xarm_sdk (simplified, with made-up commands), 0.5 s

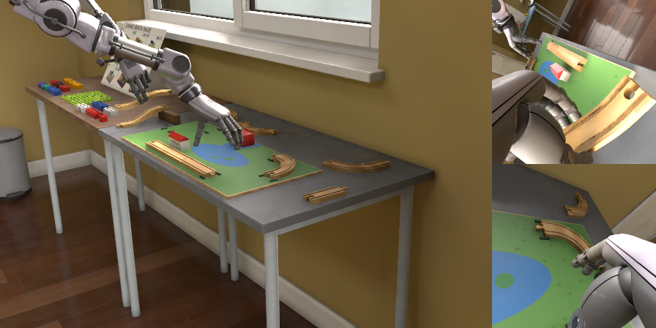R 617 75 823, 0 0 -100, 100 0 0, 96, tips 15 -12 123, 26 105 124, 5 106 125, -16 106 122, -40 102 103. L 259 467 850, 29 18 -94, -52 86 0, 35, tips 15 -22 124, 23 -72 125, 5 -72 125, -12 -42 56, -28 -40 51. Base. Camera 1033 -1513 1332, -20 92 -33, 98 20 -4
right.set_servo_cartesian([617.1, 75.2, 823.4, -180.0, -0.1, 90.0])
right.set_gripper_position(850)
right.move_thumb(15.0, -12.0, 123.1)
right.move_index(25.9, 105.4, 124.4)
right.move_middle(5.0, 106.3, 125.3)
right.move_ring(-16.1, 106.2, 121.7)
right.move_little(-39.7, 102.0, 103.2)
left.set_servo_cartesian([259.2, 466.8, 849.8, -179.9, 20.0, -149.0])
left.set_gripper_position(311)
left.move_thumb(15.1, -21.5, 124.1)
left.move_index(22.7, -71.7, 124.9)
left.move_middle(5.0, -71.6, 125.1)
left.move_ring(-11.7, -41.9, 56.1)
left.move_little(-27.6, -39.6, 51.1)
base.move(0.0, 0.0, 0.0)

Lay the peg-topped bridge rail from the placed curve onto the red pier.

right.set_servo_cartesian([618.5, 74.0, 823.8, -180.0, 0.0, 90.0])
left.set_servo_cartesian([260.7, 465.7, 849.8, -179.9, 20.1, -149.0])
left.set_gripper_position(180)
left.move_thumb(16.2, -36.8, 121.0)
left.move_index(21.8, -63.8, 123.2)
left.move_middle(5.0, -63.5, 122.9)
left.move_ring(-11.5, -41.1, 56.5)
left.move_little(-27.4, -39.7, 51.0)
base.move(52.9, -45.6, 0.0)
